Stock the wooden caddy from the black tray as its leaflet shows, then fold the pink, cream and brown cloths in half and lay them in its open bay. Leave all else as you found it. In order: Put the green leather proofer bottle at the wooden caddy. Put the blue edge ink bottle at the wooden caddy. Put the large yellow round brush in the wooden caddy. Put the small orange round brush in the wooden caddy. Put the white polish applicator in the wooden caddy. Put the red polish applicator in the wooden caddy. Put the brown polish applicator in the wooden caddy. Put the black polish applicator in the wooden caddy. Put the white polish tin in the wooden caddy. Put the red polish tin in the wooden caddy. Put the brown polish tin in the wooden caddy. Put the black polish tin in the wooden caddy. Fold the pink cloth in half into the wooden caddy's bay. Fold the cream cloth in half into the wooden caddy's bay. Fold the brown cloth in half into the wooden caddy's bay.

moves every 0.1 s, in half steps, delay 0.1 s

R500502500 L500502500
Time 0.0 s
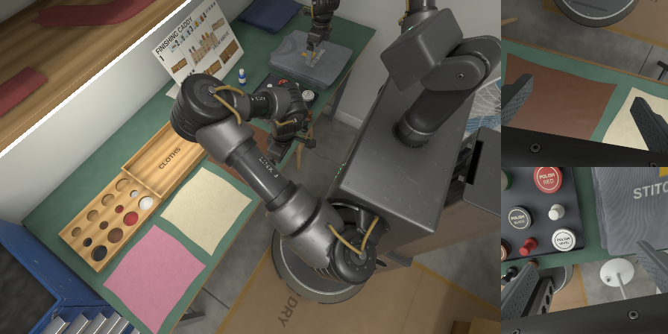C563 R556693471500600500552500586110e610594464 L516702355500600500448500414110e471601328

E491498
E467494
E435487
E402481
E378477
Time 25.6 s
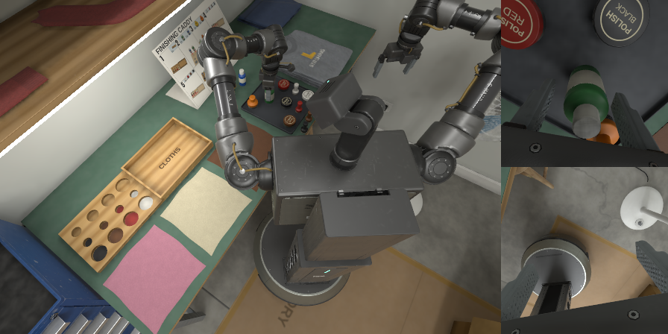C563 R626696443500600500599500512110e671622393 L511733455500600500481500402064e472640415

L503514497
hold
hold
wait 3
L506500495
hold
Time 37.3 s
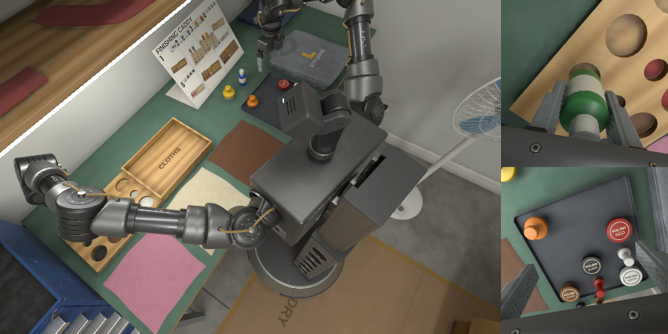C563 R512696465500600500565500576110e575620457 L341727320500600500599500490041e399646291

hold
hold
hold
L506504496
L506508496
L506512498
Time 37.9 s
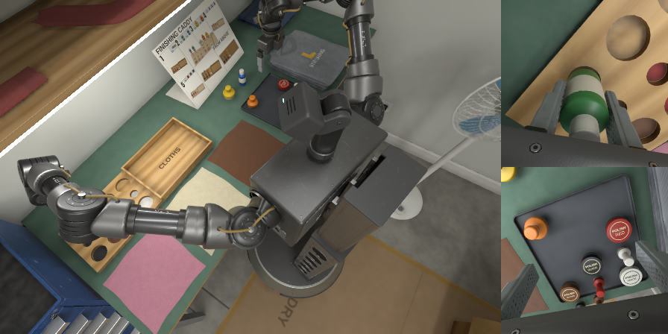C563 R512696465500600500565500576110e575620457 L342729320500600500599500490041e398647290

L506512498
L506512498e495522522
L504512496e493528522
L504512496
L504514496
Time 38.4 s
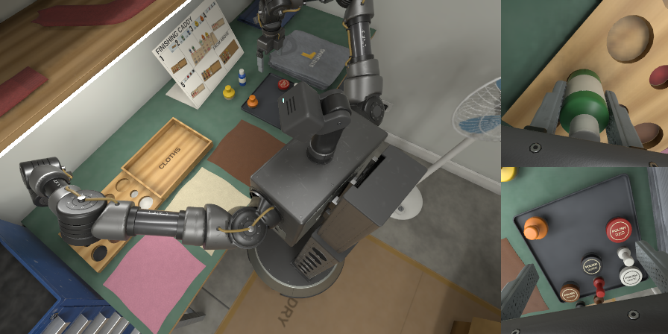C563 R512696465500600500565500576110e575620457 L342732320500600500599500490041e397650289

L506512498
L506512498
L506510498
hold
L504502498
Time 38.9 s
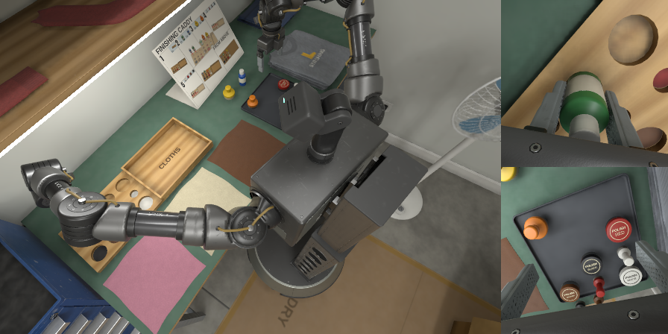C563 R512696465500600500565500576110e575620457 L342733320500600500599500490041e397651289

hold
hold
hold
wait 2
L504502496500500500519
hold
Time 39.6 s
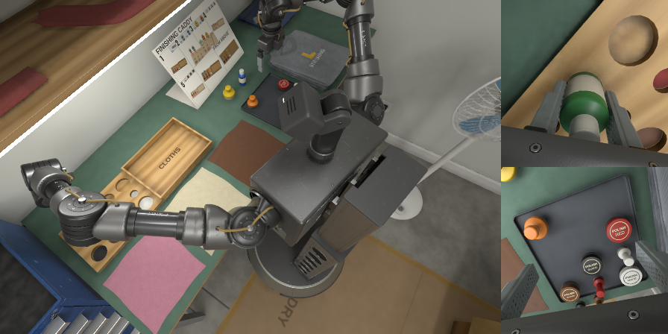C563 R512696465500600500565500576110e575620457 L341733321500600500599500490041e397651290

hold
hold
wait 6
L506502496
hold
hold
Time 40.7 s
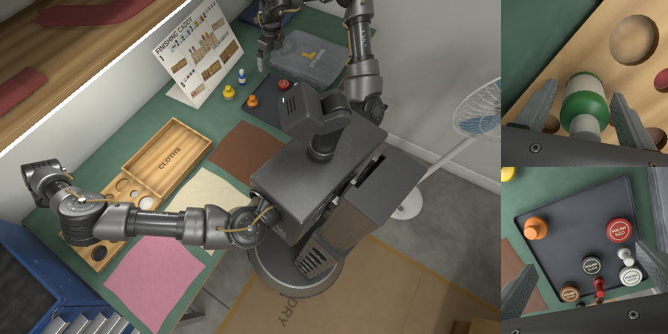C563 R512696465500600500565500576110e575620457 L341734320500600500599500490060e397651289

hold
L506492504
L506480512
L507466524
L511458534500502502500
